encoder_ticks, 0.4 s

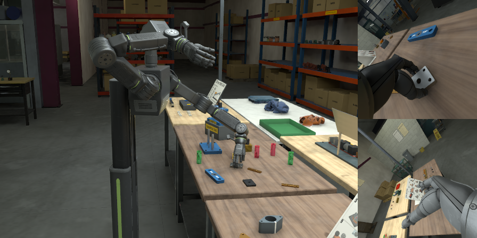R joints 43 131 -1 138 -98 68 -9, 381 -366 642, 96 14 -23, 6 -95 -30, 81, tips 13 -10 103, 18 89 104, 3 90 105, -11 90 102, -24 88 86. L joints 51 27 -77 59 103 -57 -84, 508 101 13, 0 0 -100, 15 99 0, 41, tips 13 -13 105, 19 -67 105, 5 -67 105, -8 -34 51, -18 -33 46. Torso joints 874. Base. Camera 444 -1782 714, -13 96 -23, 99 14 0
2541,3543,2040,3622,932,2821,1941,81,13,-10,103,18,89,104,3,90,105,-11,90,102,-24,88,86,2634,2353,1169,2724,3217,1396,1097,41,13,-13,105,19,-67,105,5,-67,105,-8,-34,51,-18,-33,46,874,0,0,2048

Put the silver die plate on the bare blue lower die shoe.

2543,3544,2040,3622,933,2822,1941,81,13,-10,103,18,89,104,3,90,105,-11,90,102,-24,88,86,2644,2441,1177,2844,3195,1432,1228,27,16,-50,91,18,-47,101,4,-47,99,-8,-34,50,-18,-33,44,874,0,0,2048
